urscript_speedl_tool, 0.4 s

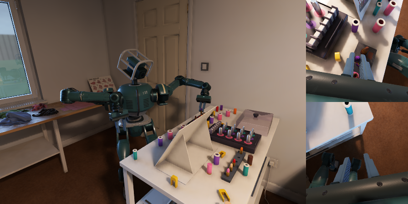R -212 472 954, 12 98 -17, -80 0 -60, 33. L 371 470 1258, -31 78 -55, -87 0 49, 14. Base. Camera 603, -1 30 96, 100 3 0

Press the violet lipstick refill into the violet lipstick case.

speedl(in_tool([0.000, 0.000, 0.000, 0.00, 0.00, 0.00]), a=5) # right
rq_move(178) # right
speedl(in_tool([0.000, 0.000, 0.000, 0.00, 0.00, 0.00]), a=5) # left
rq_move(238) # left
set_base([0.079, -0.072, 0.218])
